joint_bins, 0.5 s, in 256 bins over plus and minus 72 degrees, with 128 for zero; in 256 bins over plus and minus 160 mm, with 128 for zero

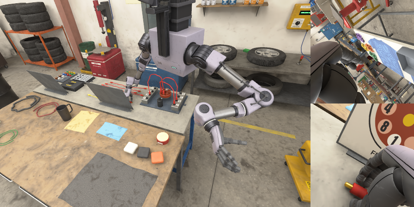R joints -39 40 45 -31 51 52, 77 -547 15, 0 15 -99, 94 34 5, 30, tips 16 24 124, 22 69 126, 5 69 125, -11 40 66, -27 37 59. L joints -27 62 131 -18 -101 0, 318 585 445, -25 95 -18, -93 -19 30, 96, tips 15 12 123, 26 -105 124, 5 -106 125, -16 -106 122, -40 -102 103. Torso joints 693. Base. Camera 784 651 1019, -52 -59 -61, -71 70 -8

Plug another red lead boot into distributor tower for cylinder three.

128 128 128 128 128 128 40 128 134 128 127 119 128 128 121 128 128 128 128 128 128 128 128 128 128 128 128 128 255 128 128 128 128 128 128 128 128 128 128 128 128 128 128 128 128 128 128 128
